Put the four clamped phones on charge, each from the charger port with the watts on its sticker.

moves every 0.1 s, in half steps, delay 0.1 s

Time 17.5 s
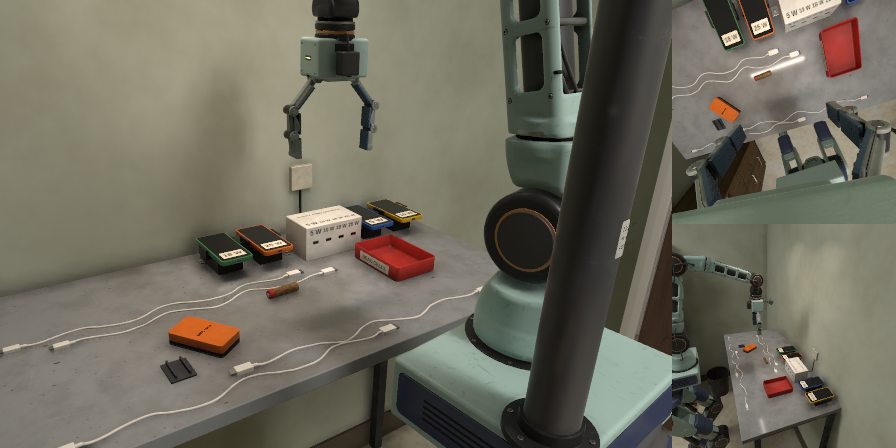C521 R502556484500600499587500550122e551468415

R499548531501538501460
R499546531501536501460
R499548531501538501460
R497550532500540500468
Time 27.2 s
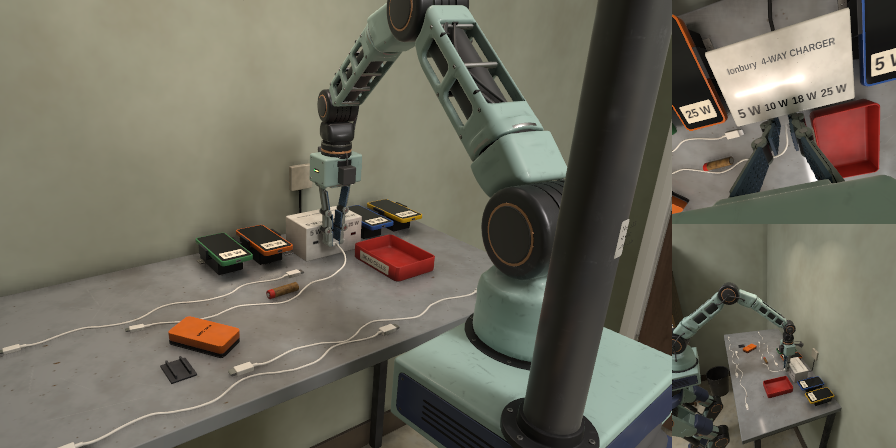C521 R503613531500600500582500558018e533497463

hold
hold
hold
R502482496500498500500
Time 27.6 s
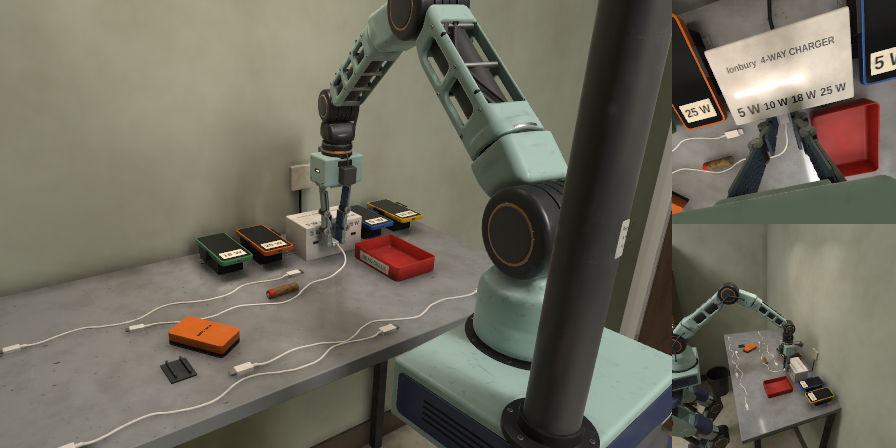C521 R504613531500600500582500558023e533497463

R500464489500494500505
R484446468500482500500
R462446448499470499500
R439464434499464499500
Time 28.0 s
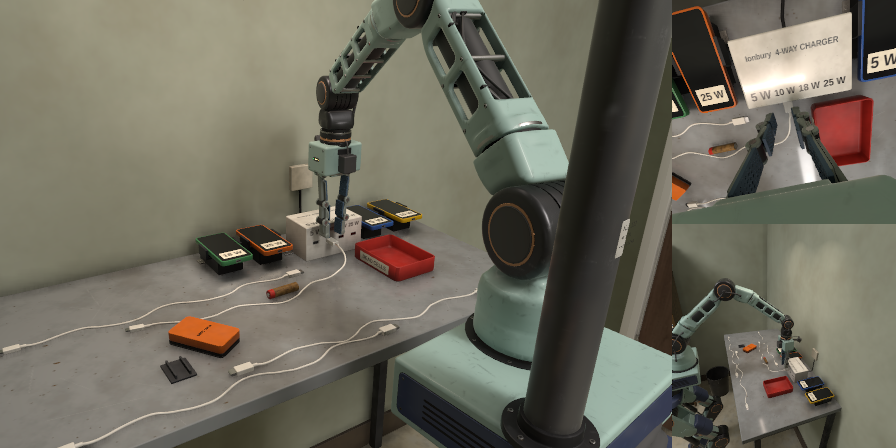C521 R500603525500600500574500567028e534491456

R425488428500464500500
R419502428500464500500
R419502428500464500500
R418502426500464500500
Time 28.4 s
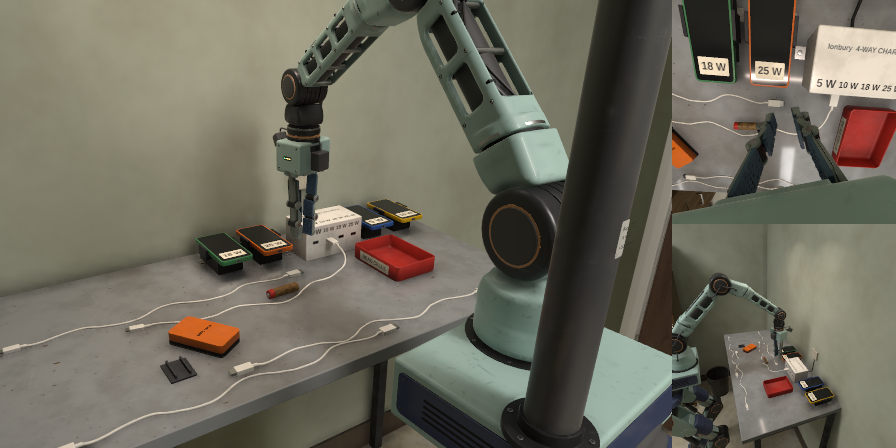C521 R483602509500600500553500585028e530488450

R418504426500462500500
R418504426499464501500
R419504428499464501500
R418504426500462500500
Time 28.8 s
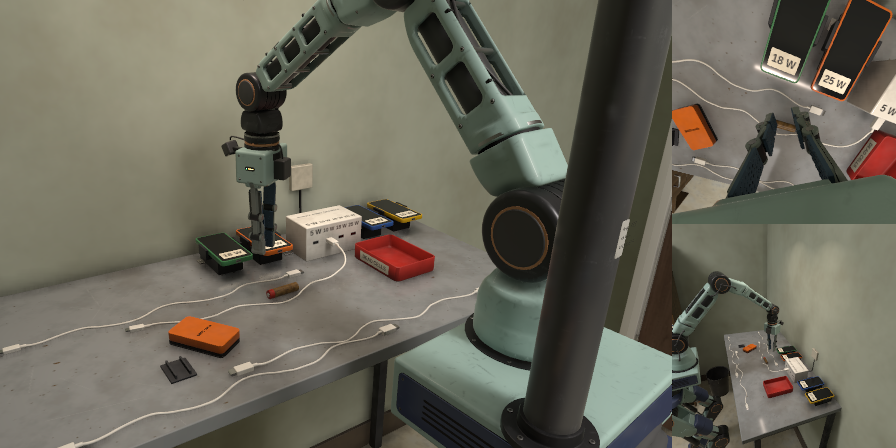C521 R465603493500600500527500596028e523488445

R418504426500464500500
R416504425500464500500
R416502425500462500500
R418502426499462501500
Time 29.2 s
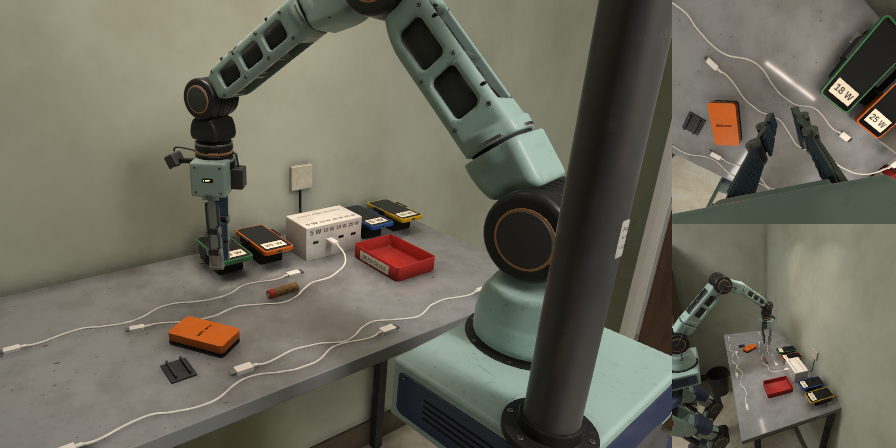C521 R447603477500600500499500600028e515491441

R419504428499464501500
R419508428500464500500
R423512429500464500500
R434522438500468503500
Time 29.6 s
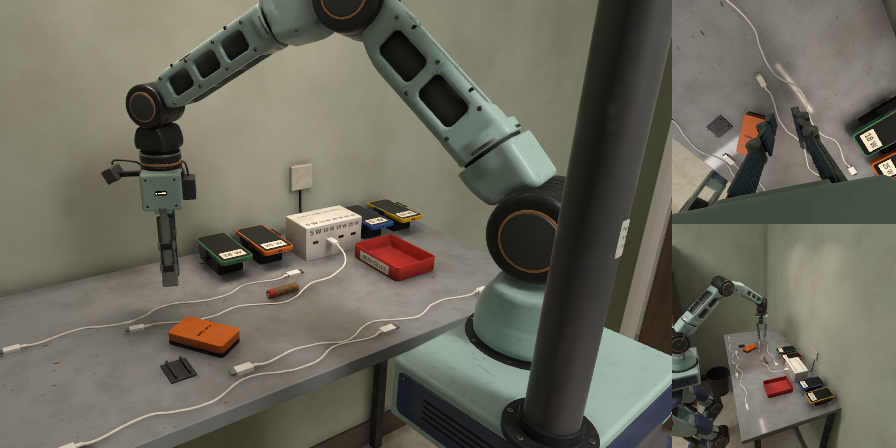C521 R430605462501600500471500596028e505498438

R451532456500474503500
R468532472500482500500
R484526485500490500500
R496514496500494503500
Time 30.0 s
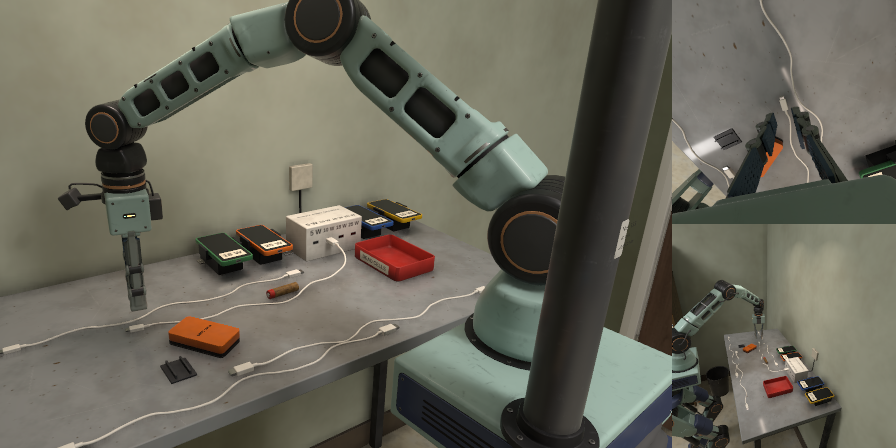C521 R422611455501600500459500591028e499503437

R500504500
R501500501500500500500
R500500500
hold
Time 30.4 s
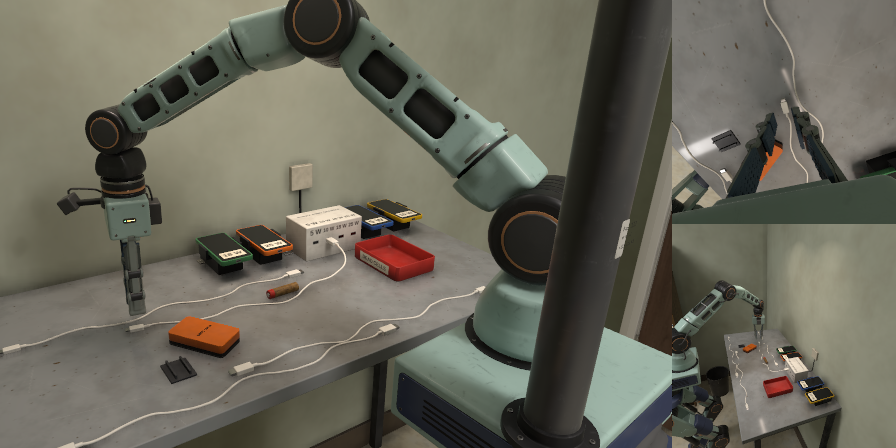C521 R422612455500600500457500590028e499504437

hold
R500518503500502500494
R501536504
R501544504
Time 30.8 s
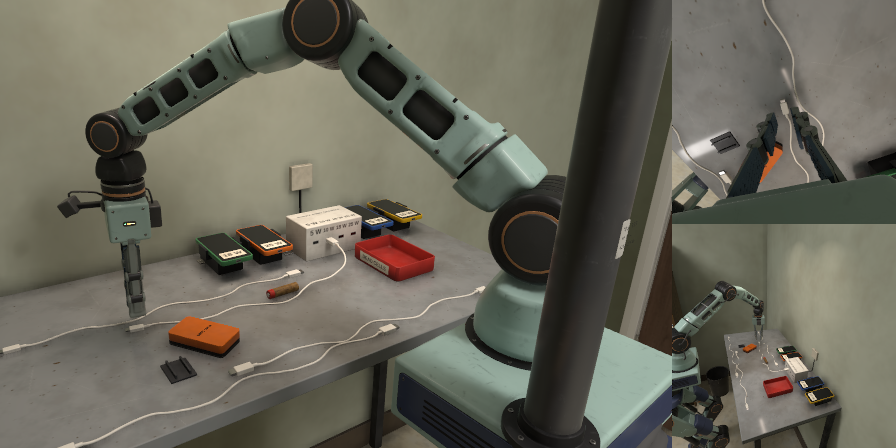C521 R422615455500600500458500591022e498505437

R503540503
R501530501
R500518500
R499508499
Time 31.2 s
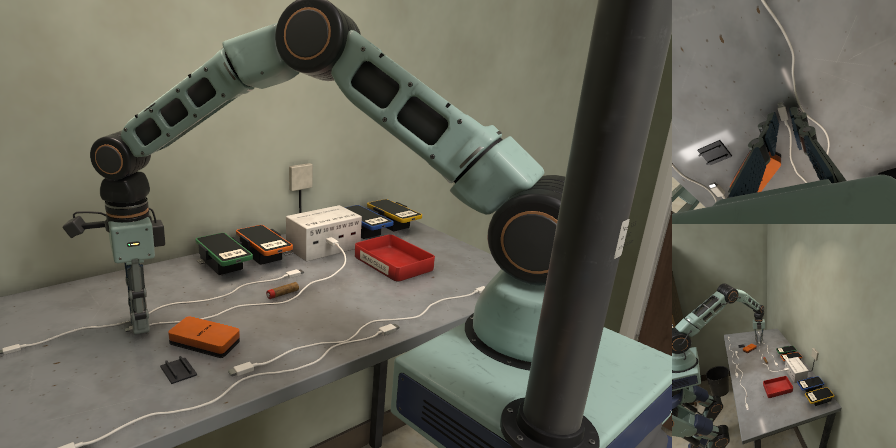C521 R422622456500600500458500591022e496508438

hold
hold
R500500500500500500478
hold
hold
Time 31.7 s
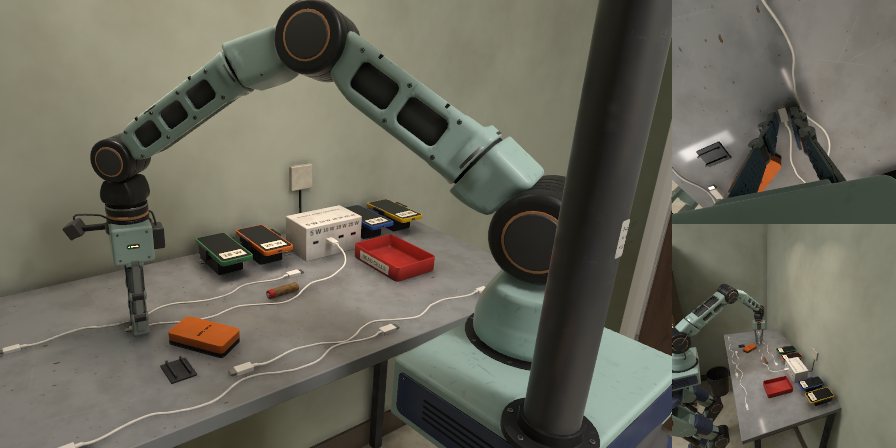C521 R422623456500600500458500591021e496509438

hold
hold
hold
hold
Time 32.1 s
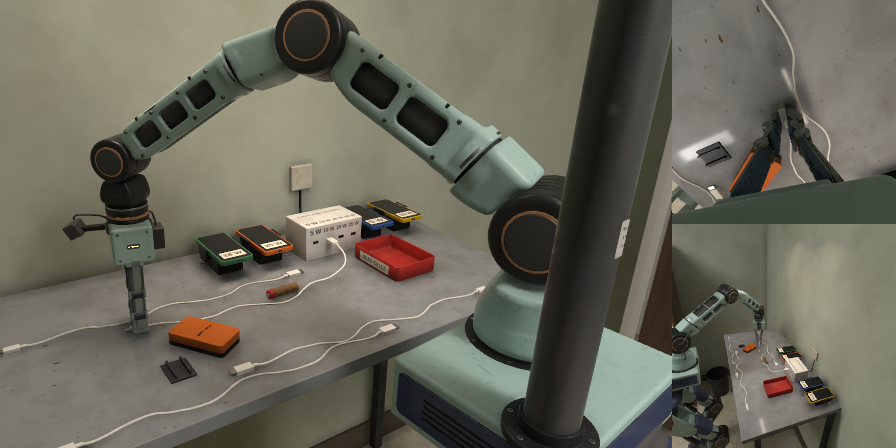C521 R422623456500600500458500591011e496509438

hold
R501482501500502500500
R508460506500506500500
R521432516500514500500
R537418528500520500500
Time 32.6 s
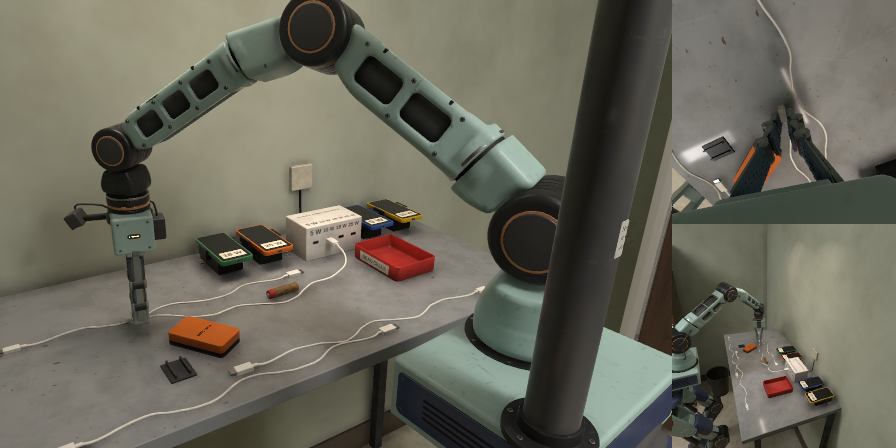C521 R423617456500600500461500592011e497506438

R559434546499524499500
R577464556499524499500
R587486567499524499500
R591494568500524500500
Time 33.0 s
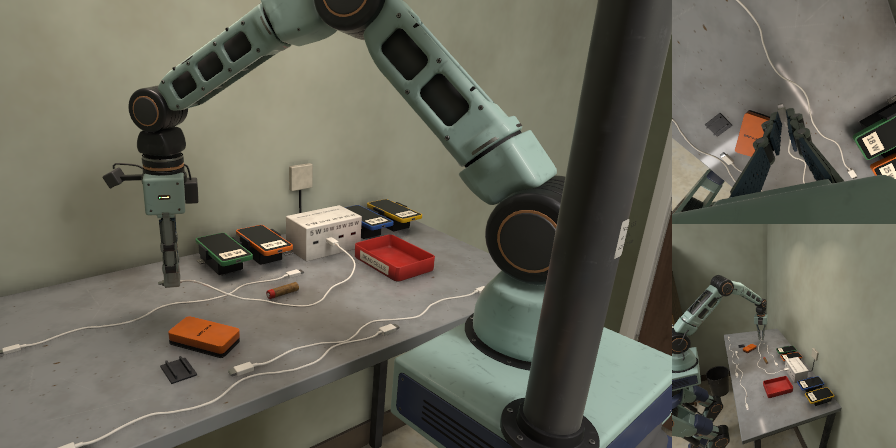C521 R440605469500600500480500598011e511493440

R590500567500524500500
R587500567500524497500
R588498568500524497500
R590500567500524500500
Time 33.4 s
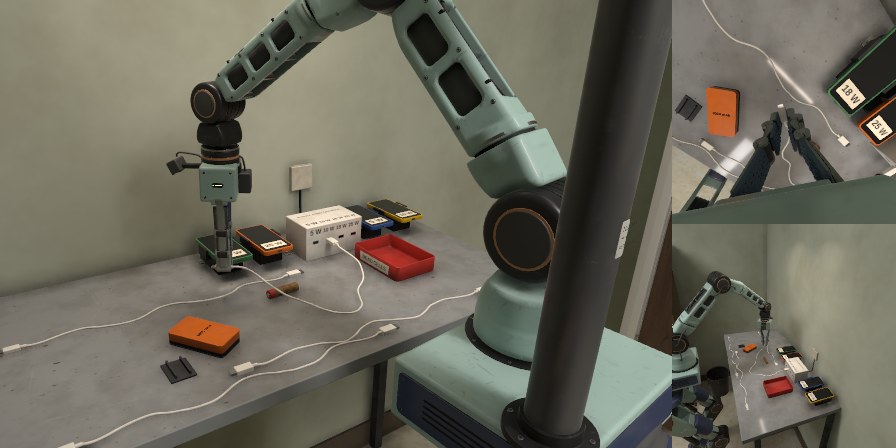C521 R457605481500600500496500600011e519489442

R591498568500524500500
R588498568500522497500
R591500568500524497500
R590500567501524499500
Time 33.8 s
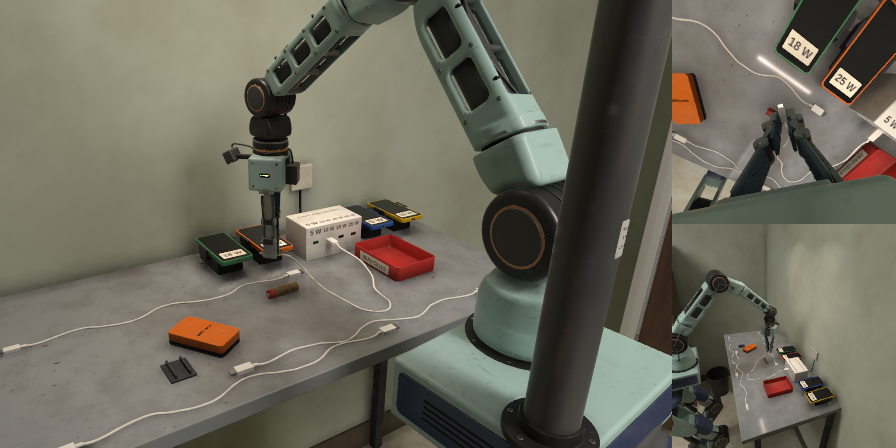C521 R476604496500600500513500599011e528486446

R591498568501524499500
R591498568500524500500
R590500567500524500500
R590500567501524499500
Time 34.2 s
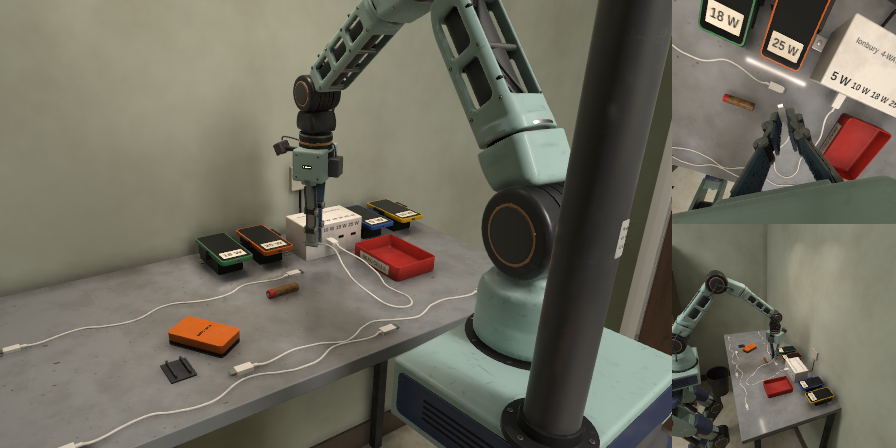C521 R496604510500600500531500595011e536485450

R591500568501524499500
R590500567500524500500
R590500567500524500500
R591498568501524499500
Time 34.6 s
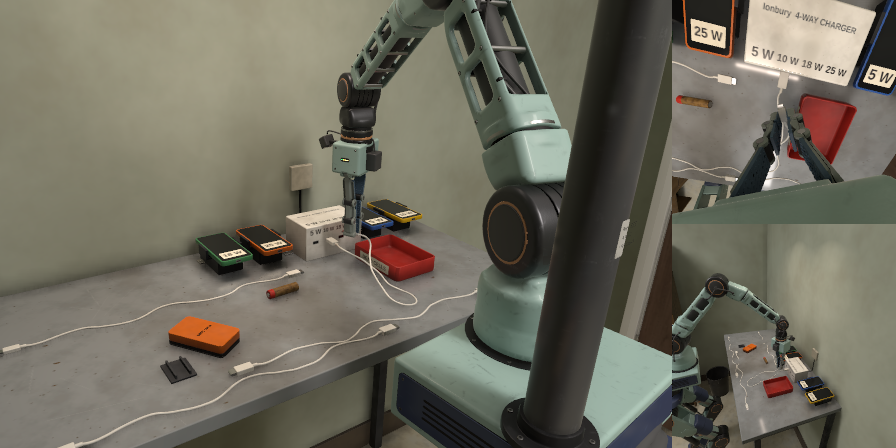C521 R518604527500600500550500586011e544488457

R591500568501524499500
R591500568501524499500
R588500565500524500500
R591498568501524499500
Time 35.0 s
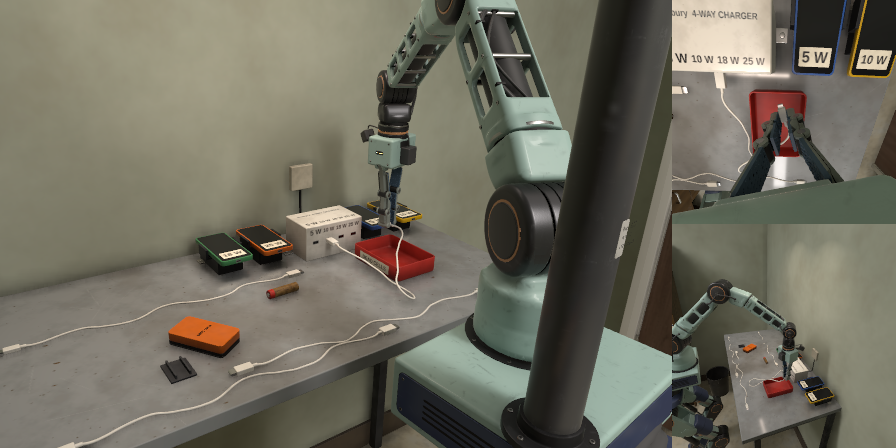C521 R535604539500600500563500577011e549492463

R588500568503524500500
R583504565503524500500
R569512562501522499500
R548524557500518500500
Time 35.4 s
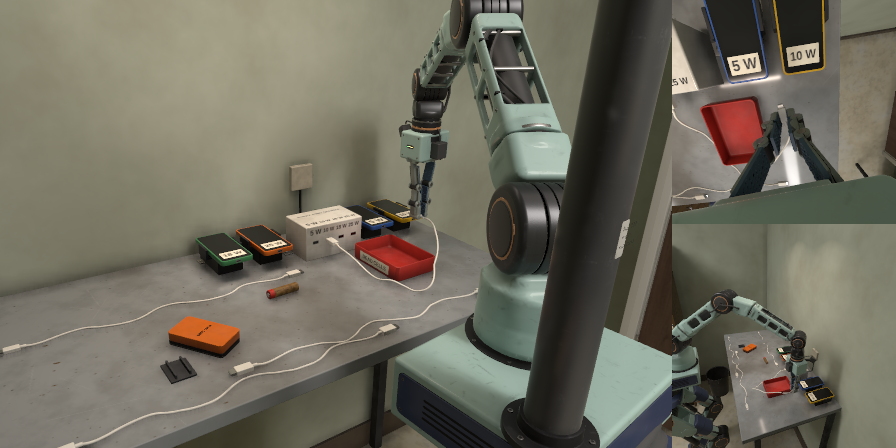C521 R554604554500600500576500565011e556500471

R520532545501512499500
R503534533501510499500
R492526518
R493516510
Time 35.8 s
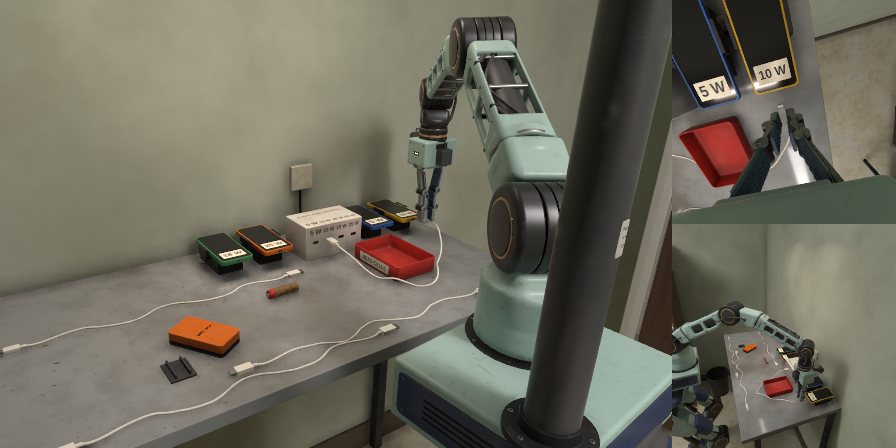C521 R558611562501600500582500557011e558511479

R496508504501500501500
hold
R500500500
hold
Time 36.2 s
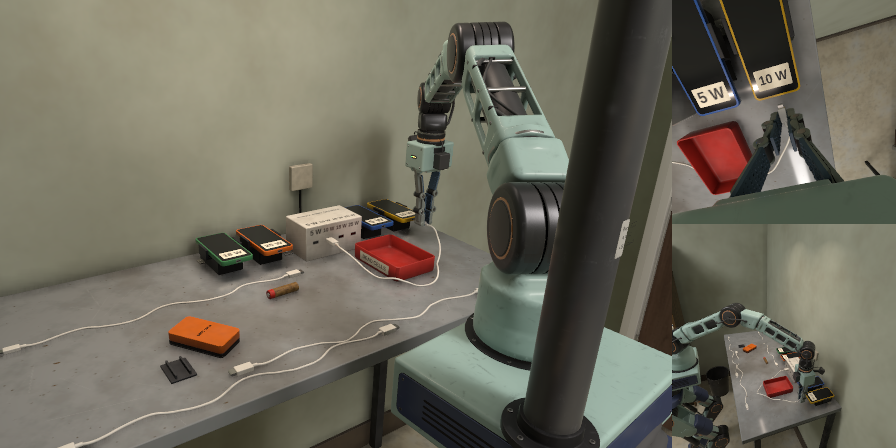C521 R557612563500600500582500557011e558513480

hold
R498502504
R497504508
R494504511
R493502510
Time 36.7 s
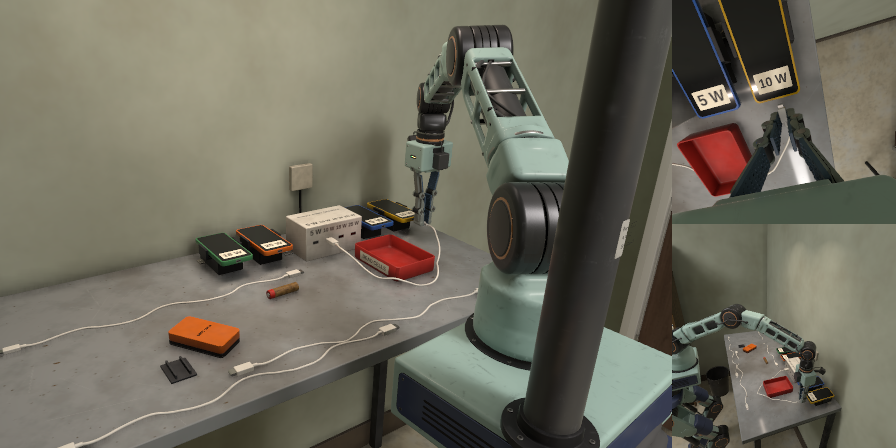C521 R557613564500600500582500557011e558514481

R494498508
R494498508
R494500511
R490500515
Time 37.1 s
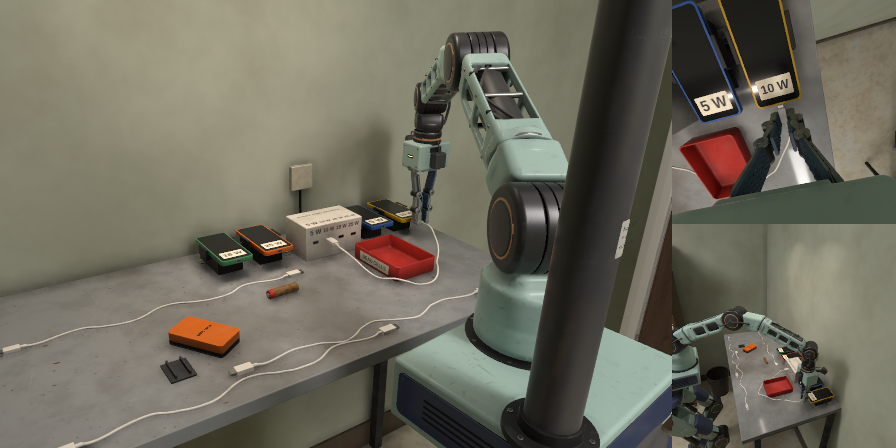C521 R555613566500600500582500557011e557517482

R487500518
R484500521
R487500518
R490500515
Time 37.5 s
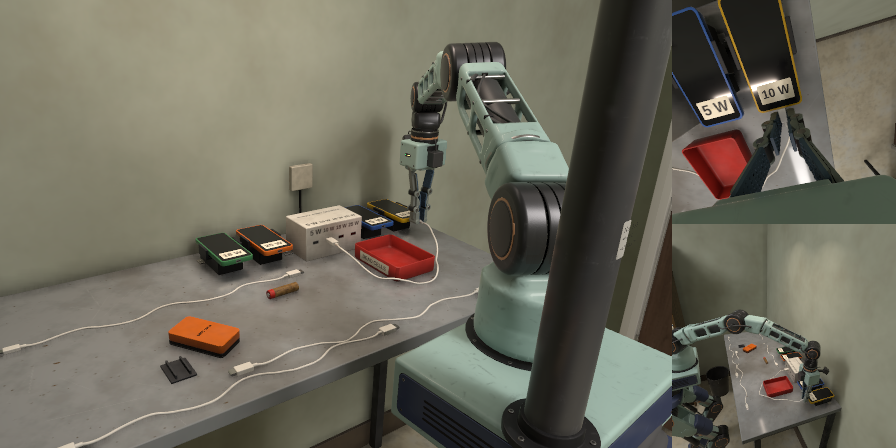C521 R555613568501600498582500557011e556522484

R496500507
R501500499
R501500499
hold
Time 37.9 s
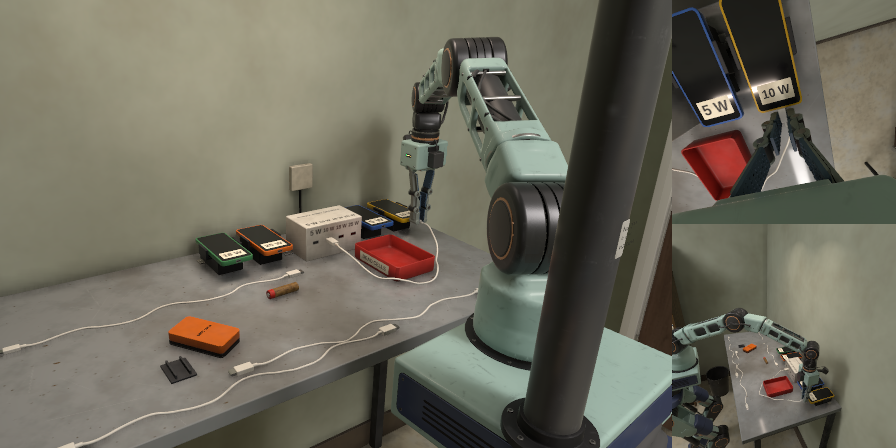C521 R555613567500600500582500557011e556519483

hold
R500500497500500500510
R500500497500500500508
hold
hold
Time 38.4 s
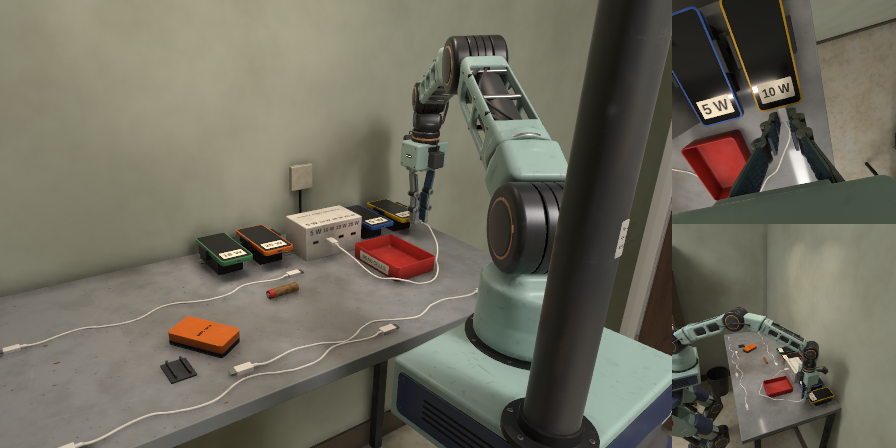C521 R555613567500600500582500557020e557518483

hold
hold
R503482497500504500500
R503464492500508500512
R491450478500518500500
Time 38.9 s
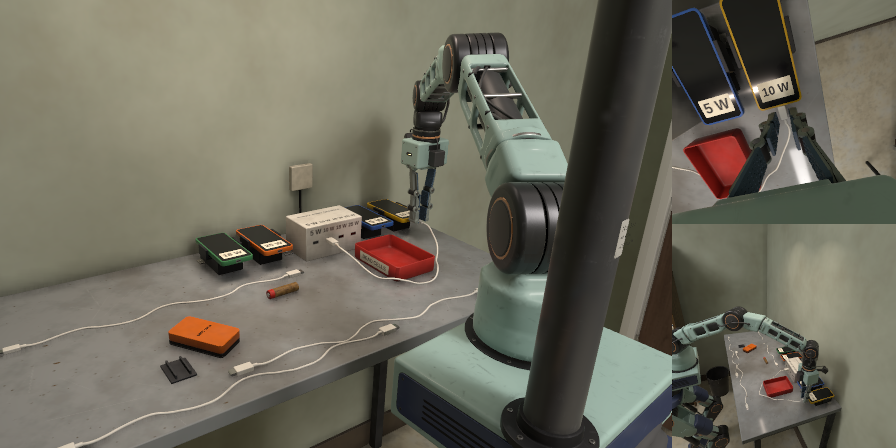C521 R555611567500600500583500556019e557517482

R474452464500530500500
R454464453500536500500
R439482450499538501500
R435498451497538500500
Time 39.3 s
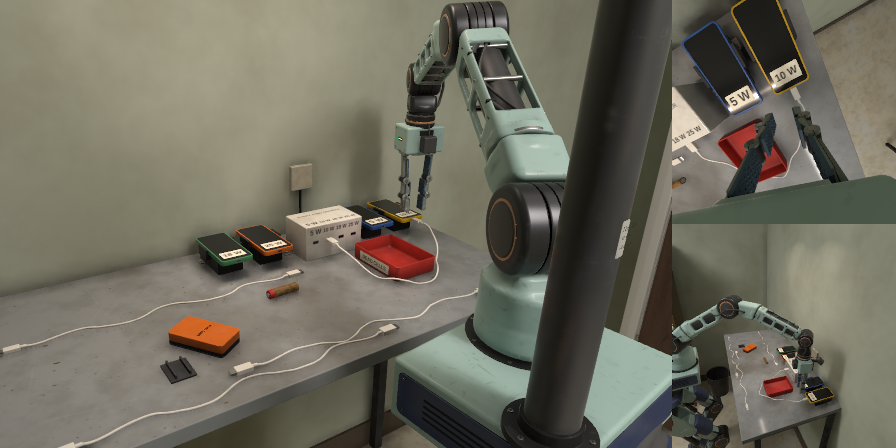C521 R548602558500600501593500536031e553506476

R432502451499538499500
R434502450500536500500
R435502451499536501500
R435504451499538501500
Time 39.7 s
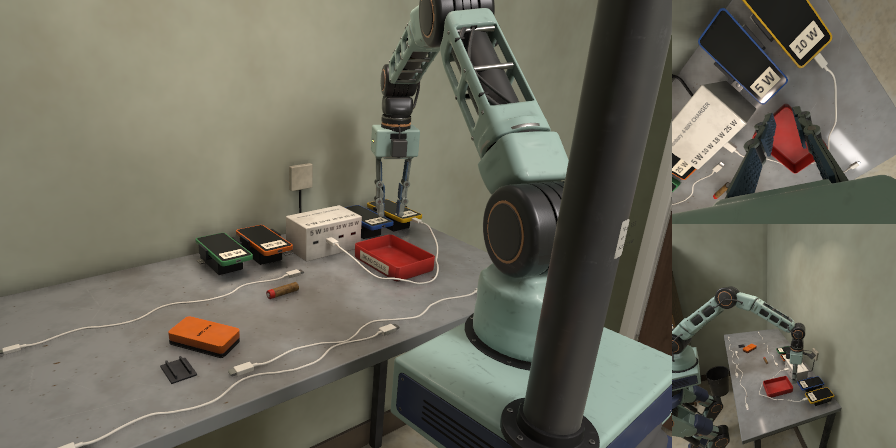C521 R534602548500600500600500508031e544499468

R432504451500538500500
R431502450500538500500
R434502450499538501500
R435504451499538501500
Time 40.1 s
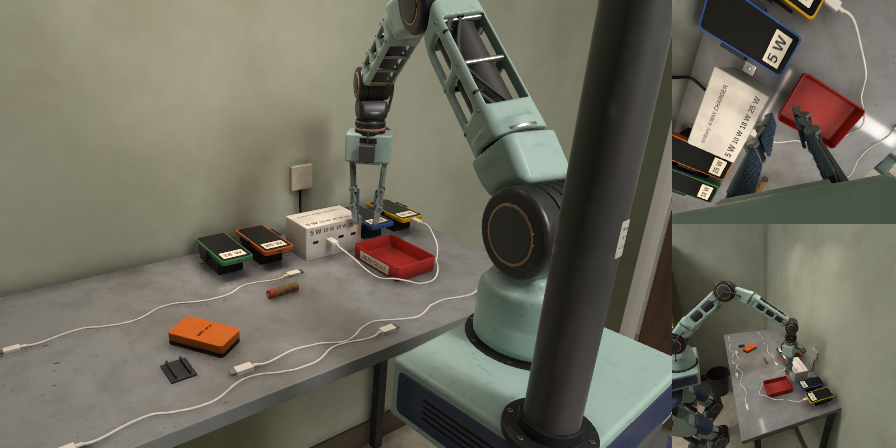C521 R519603537500600500598500480031e536494461

R434504450500538500500
R432502451500538500500
R432502451499538501500
R435504451499536501500
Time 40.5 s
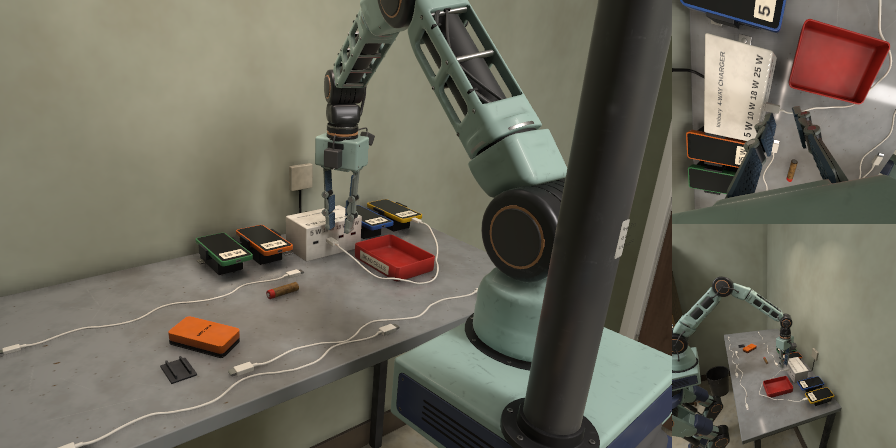C521 R505603526500600500588500453031e528491454

R434506450500538500500
R432510448500538500500
R437514453500536500500
R450524461499532501500
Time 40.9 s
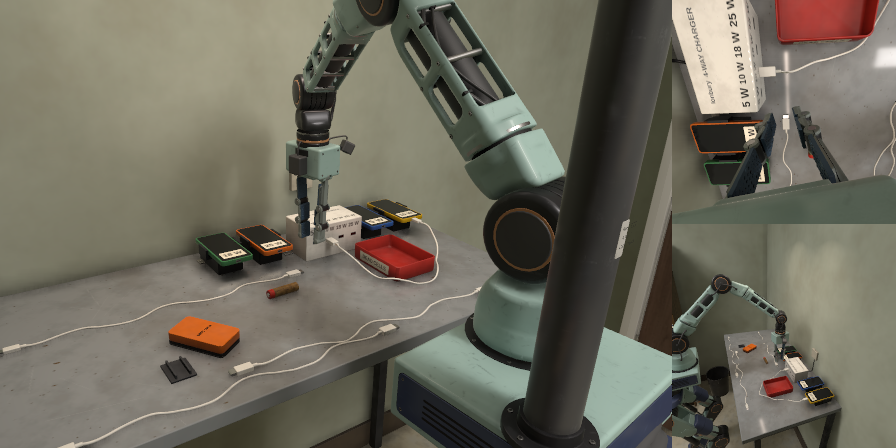C521 R489606515500600500569500428031e519491445

R460534469499528501500
R475530482500520500500
R486520491500512500500
R497510497500506500500
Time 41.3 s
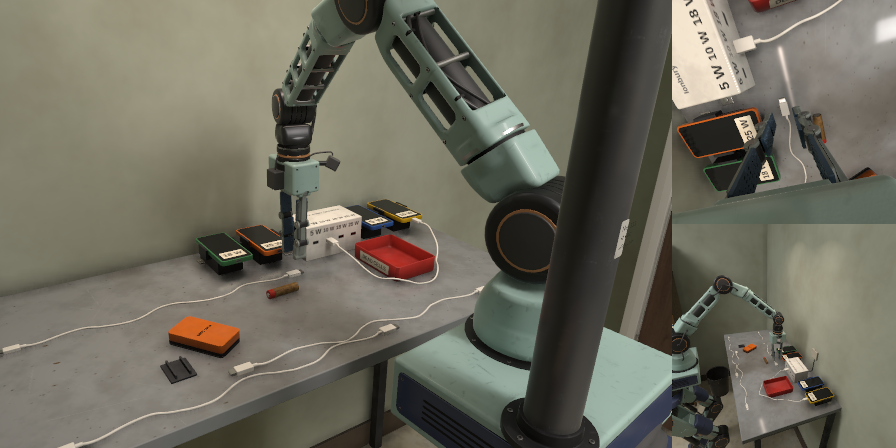C521 R483611510501600500557500418031e514493444

hold
hold
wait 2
R499518499499500501494
R497536500
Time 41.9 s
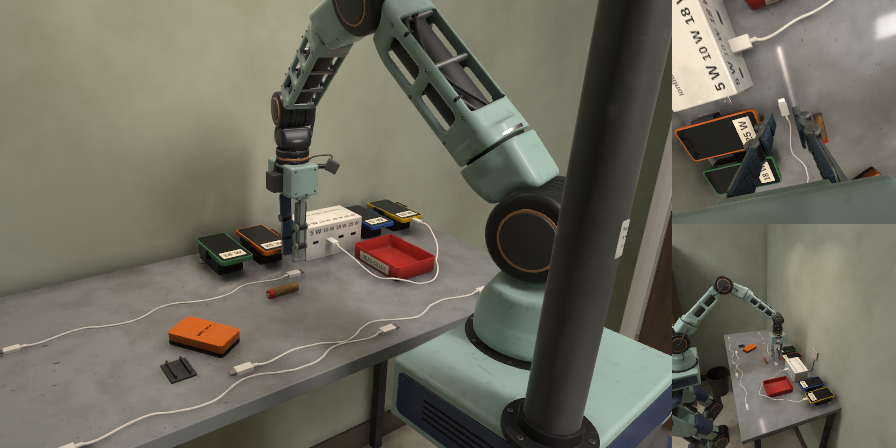C521 R483612510500600500556500417031e514494444

R499544501500498500500
R500540500
R499530499
R500520500
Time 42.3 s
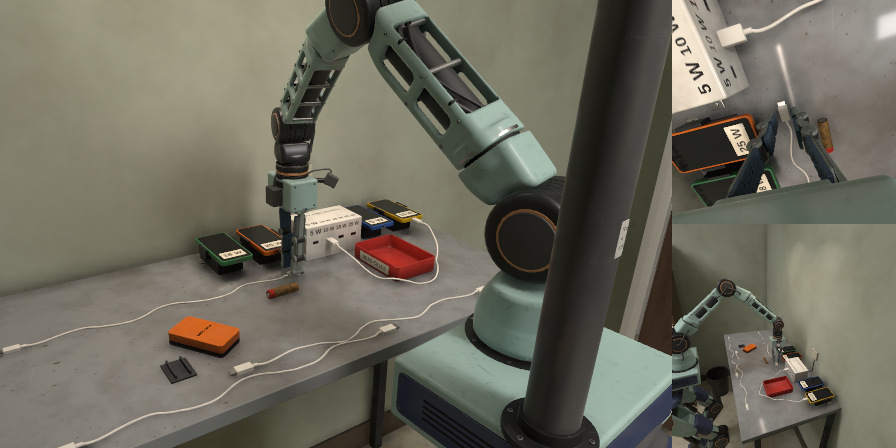C521 R482620510500600500557500418025e512497446

R500508500
hold
R500502500500500500474
hold
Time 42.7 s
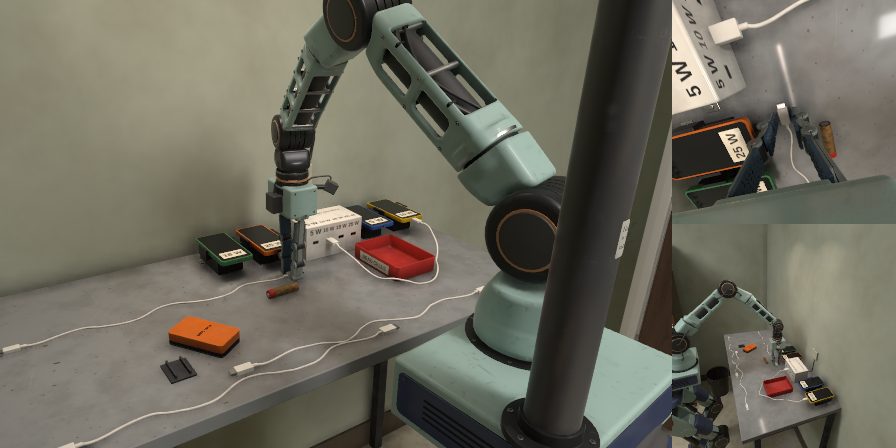C521 R482623510500600500557500418025e511499447

hold
R500500500
hold
hold
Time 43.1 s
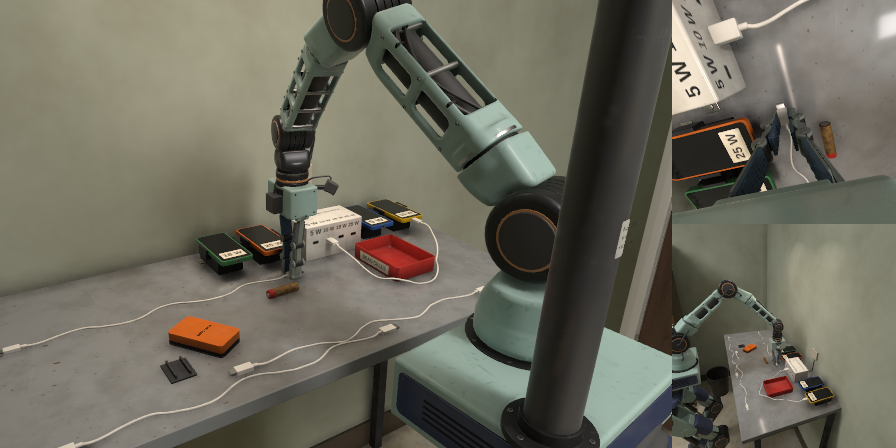C521 R482623510500600500557500418015e511499447

hold
hold
R503486500500498500500
R504474502500492500500
R506464503500480500500
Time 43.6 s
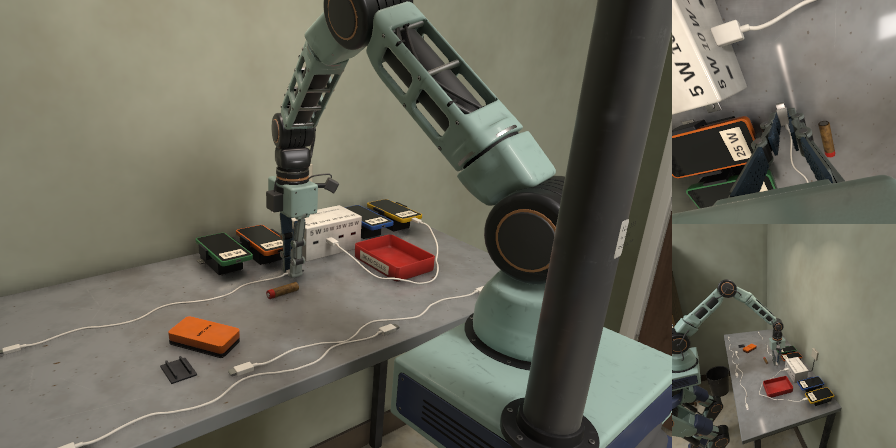C521 R483621510500600500558500418015e511498447

R507462504500470500500
R511460506500464500500
R514462506500464500500
R519464509500462500500
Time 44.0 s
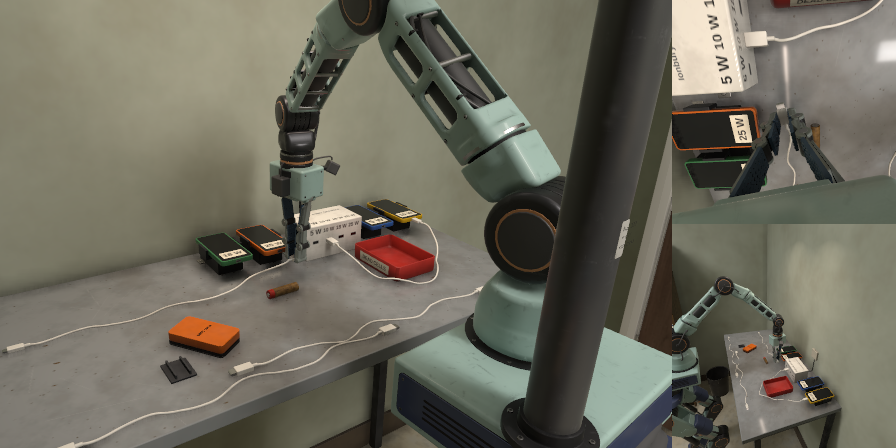C521 R485613511500600500575500434015e516494446

R525470512499462499500
R529474514499462499500
R533480515500464500500
R535486517500464500500
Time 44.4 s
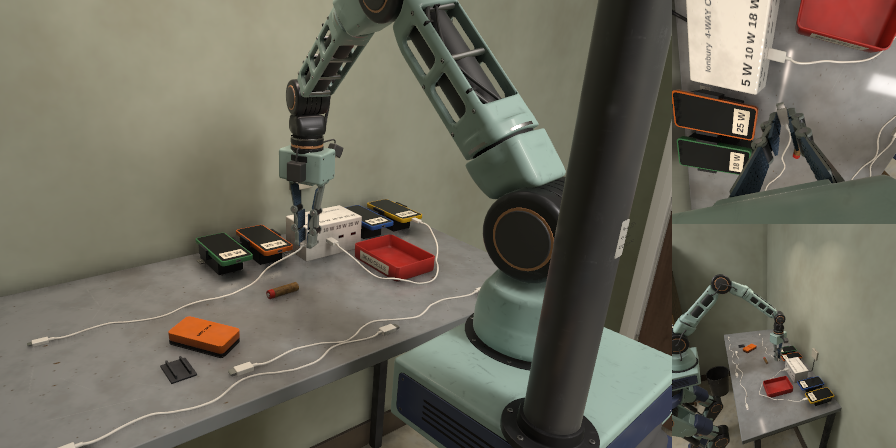C521 R490606513500600500591500457015e522490447

R539492518500464500500
R539496518500462500500
R539496518500462500500
R538498520500462500500
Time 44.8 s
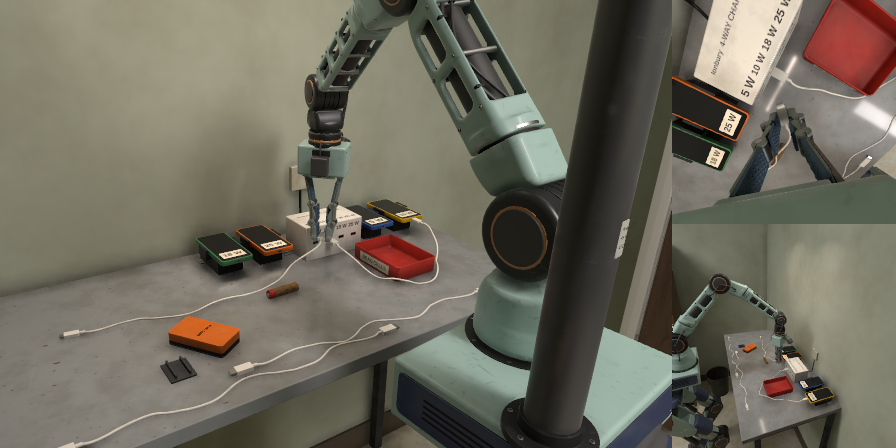C521 R499605517500600500599500484015e528488449

R538498520501464499500
R539500518501464499500
R539500518500462500500
R536502521500462500500
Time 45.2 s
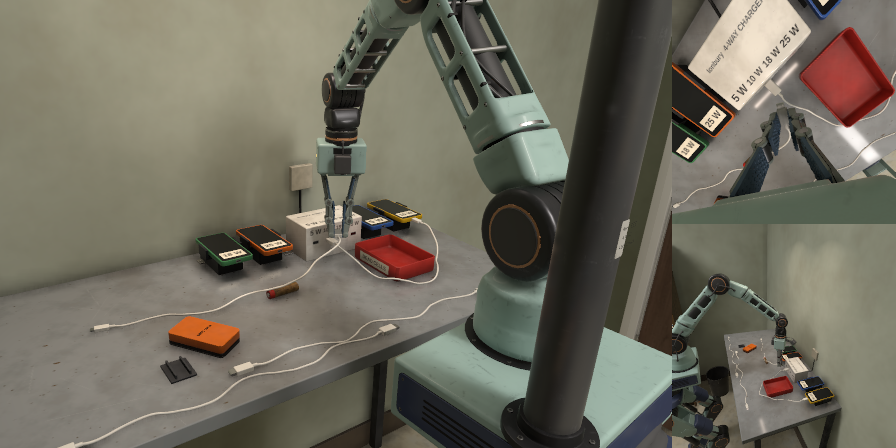C521 R508604522500600500599500516015e534488452

R535506522500462500500
R530514524500464500500
R523518525500466500500
R512522522501468499500
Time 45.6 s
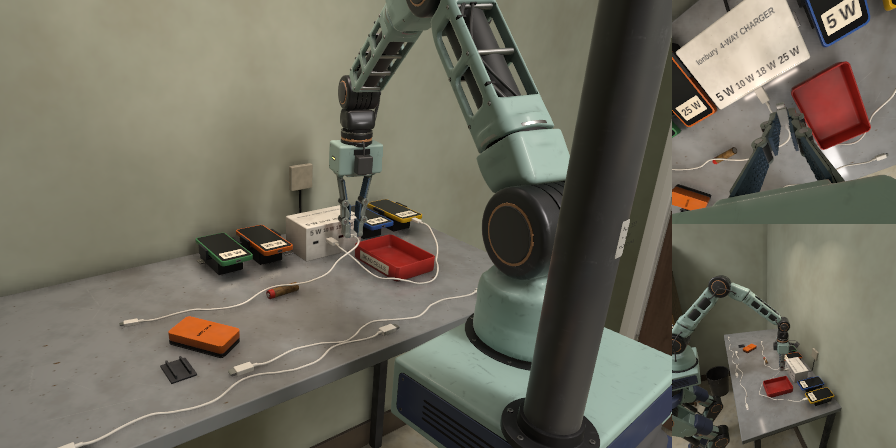C521 R514606526500600500592500539015e538489456

R502522520501474499500
R497520514500480500500
R494518511500484500500
R494514508
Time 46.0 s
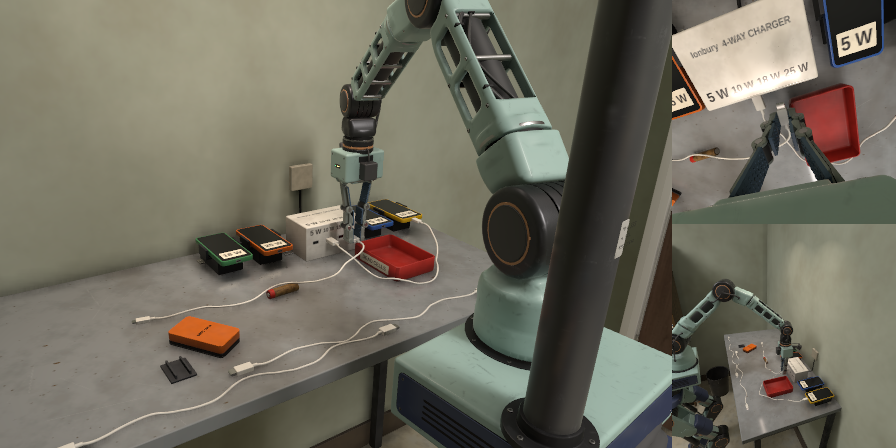C521 R514611530500600500583500556015e539493461

R496512507
hold
R499502501
hold
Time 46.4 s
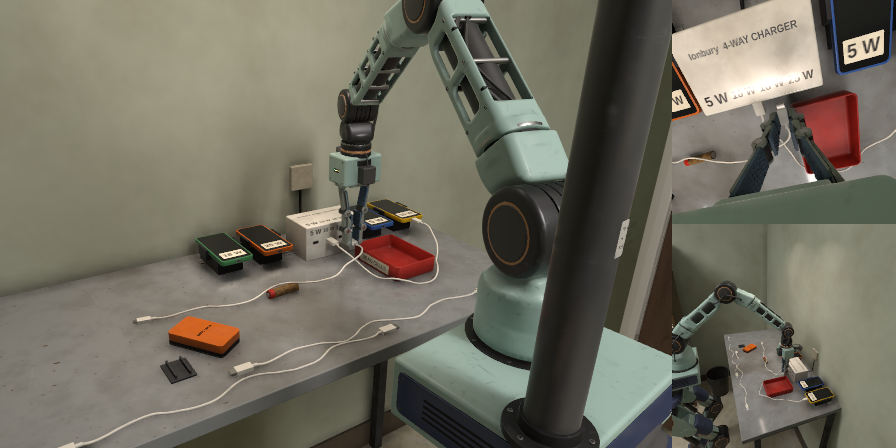C521 R513613531500600500582500557015e538495462

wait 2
R498502504
R497502508
R492502512
R491502514
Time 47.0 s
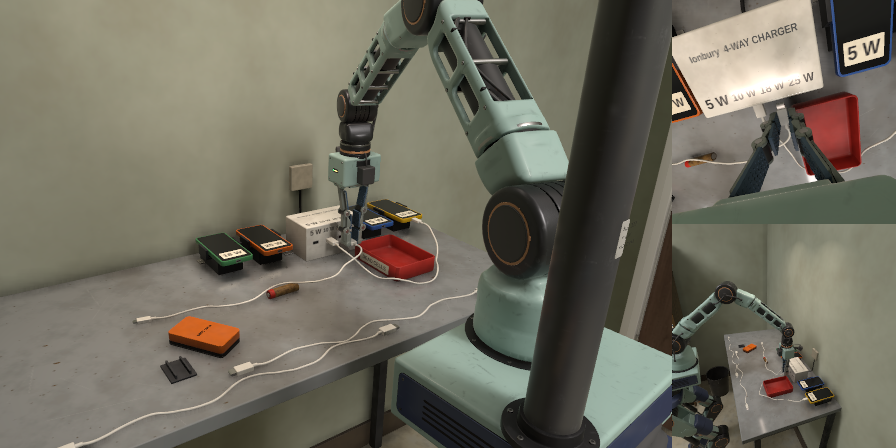C521 R513613532500600500582500557015e538495463

R491502514
R493500510
R493500510
R491500511
